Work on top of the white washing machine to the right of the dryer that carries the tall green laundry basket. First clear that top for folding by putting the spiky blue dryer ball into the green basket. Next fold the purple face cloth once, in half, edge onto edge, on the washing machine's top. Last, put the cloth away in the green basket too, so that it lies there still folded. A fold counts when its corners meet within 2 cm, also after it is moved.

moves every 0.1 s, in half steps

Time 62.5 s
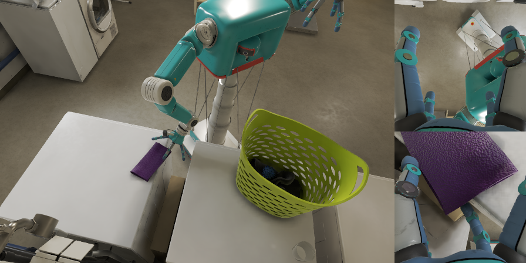C555 R480761398450576458516556581072t500425623i597500607m500510623r408500612e474658404 L614602442500600500417500444126t500573623i573500623m500427623r427500623e649582496

R493492466
R495484472
R496476482
R498470494
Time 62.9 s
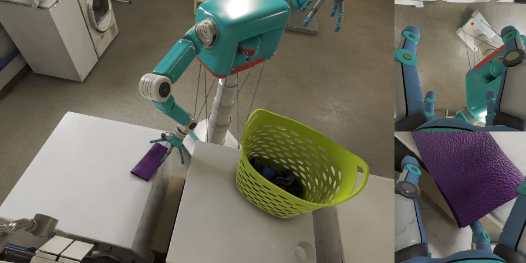C555 R478758392451576458516556581072t500425623i597500607m500510623r408500612e473654404 L614602442500600500417500444126t500573623i573500623m500427623r427500623e649582496

R496468499
R490472501
R485478501
R485482499
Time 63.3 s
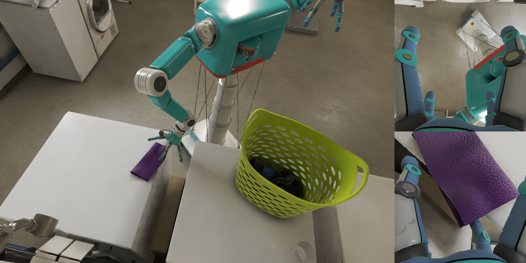C555 R476753392451576458516556581072t500425623i597500607m500510623r408500612e469649406 L614602442500600500417500444126t500573623i573500623m500427623r427500623e649582496

R489488499
R496494501
hold
hold
R494498500
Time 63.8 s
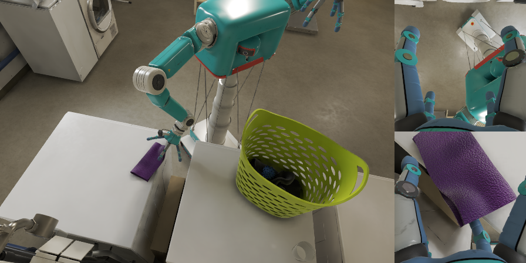C555 R475752392451576458516556581072t500425623i597500607m500510623r408500612e468648407 L614602442500600500417500444126t500573623i573500623m500427623r427500623e649582496

R490498501
R488498502
R488498502
R492498501
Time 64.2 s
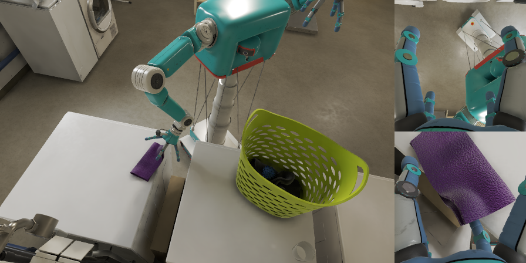C555 R473752392451576458516556581072t500425623i597500607m500510623r408500612e467647407 L614602442500600500417500444126t500573623i573500623m500427623r427500623e649582496

hold
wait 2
Rt500507500i491500507m500488493r509500506
Rt500520505i485500511r516500510
Rt500532506i485500510r516500509
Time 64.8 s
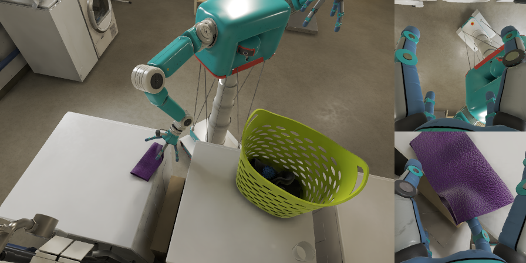C555 R473752392451576458516556581056t500433624i590500613m500502619r414500616e466647408 L614602442500600500417500444126t500573623i573500623m500427623r427500623e649582496

Rt500533502i484500509r516500508
Rt500532499i488500506r517500507
Rt500528496i489500505r517500506
Rt500522496i492500503r517500505
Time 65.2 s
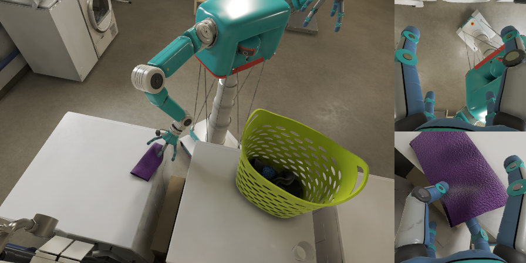C555 R473752392451576458516556581016t500469627i576500621m500499616r431500624e466647408 L614602442500600500417500444126t500573623i573500623m500427623r427500623e649582496

Rt500521495i494500502
Rt500520494i496500501r509500501
Rt500518493
Rr505500500
